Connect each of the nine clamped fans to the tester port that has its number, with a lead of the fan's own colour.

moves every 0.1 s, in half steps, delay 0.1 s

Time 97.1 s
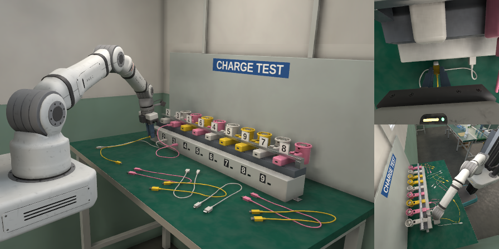C513 R457605632513599509561500421015e428507545

R509500505
R509498505
R509500507
R513498510502500498500
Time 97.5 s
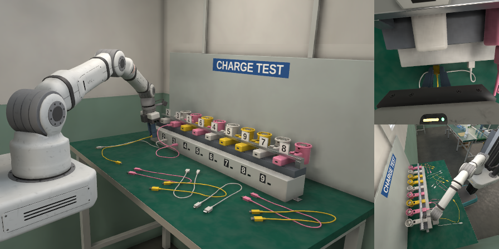C513 R459605633513599508561498421015e429510546

R518498513503500496500
R522498517505500495500
R524498518
hold
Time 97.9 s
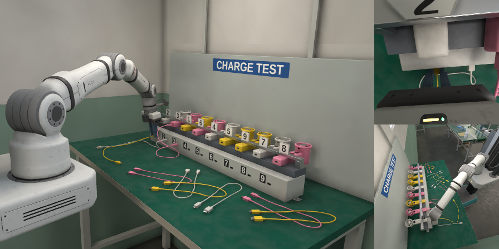C513 R461605634513599507561498421015e430514547

hold
hold
R513498510505500497500
R505498505502500498500
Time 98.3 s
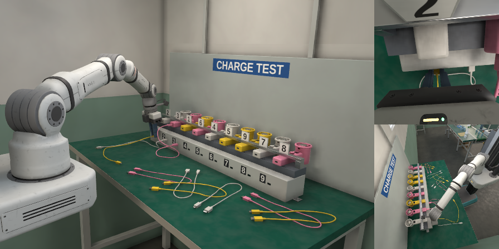C513 R461605634513599507561498421015e430514547

R502498500502500500500
R500498500
R498498498500500500500
hold
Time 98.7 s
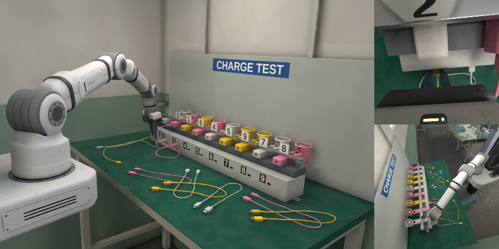C513 R461605634513599508561499421015e430513546

hold
R498498498500500500515
hold
hold
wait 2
